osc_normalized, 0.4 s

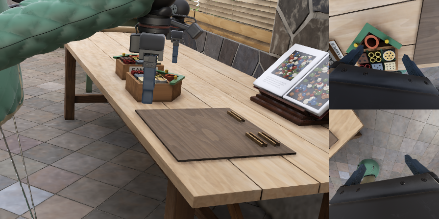R 639 -540 1076, 0 0 -100, 0 -100 0, 110. L 714 451 965, 0 0 -100, -1 -100 0, 110. Camera 661 -1408 1310, 2 95 -30, 100 1 9

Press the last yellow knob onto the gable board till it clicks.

[-0.004, -0.001, 0.002, 0.000, 0.000, 0.000, -1.00, -0.140, 0.085, 0.244, 0.000, -0.003, -0.001, -1.00]
